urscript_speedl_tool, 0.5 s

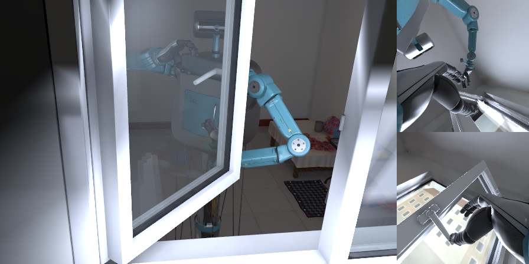R -14 326 1326, 60 35 -72, 29 -93 -21, 58, tips 15 10 124, 21 83 125, 4 83 125. L 60 635 1426, -38 -46 -80, 31 75 -58, 70, tips 15 -4 124, 21 -89 126, 4 -89 125. Camera 2120, 1 40 92, 100 -4 0

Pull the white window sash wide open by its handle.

speedl(in_tool([0.000, 0.000, 0.001, -0.01, 0.01, 0.00]), a=5) # right
rq_move(100) # right
set_thumb([0.000, 0.000, 0.000]) # right
set_index([0.000, 0.000, 0.000]) # right
set_middle([0.000, 0.000, 0.000]) # right
speedl(in_tool([0.025, 0.008, -0.073, 0.13, 0.20, 0.03]), a=5) # left
rq_move(68) # left
set_thumb([0.000, 0.000, 0.000]) # left
set_index([0.000, 0.000, 0.000]) # left
set_middle([0.000, 0.000, 0.000]) # left
